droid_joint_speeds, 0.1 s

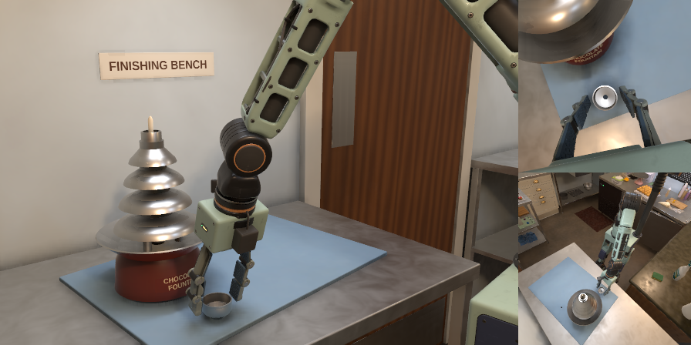R joints -31 34 -4 116 -32 17 67, 500 191 51, 31 -5 -95, -14 -99 0, 68. Torso joints 403. Base. Camera -83 669 444, 69 -69 -24, -71 -71 -1

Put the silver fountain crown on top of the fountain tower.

[-0.04, 0.03, -0.03, 0.00, -0.01, -0.02, 0.03, 0.51, 0.000, 0.000, 0.000, 0.00]
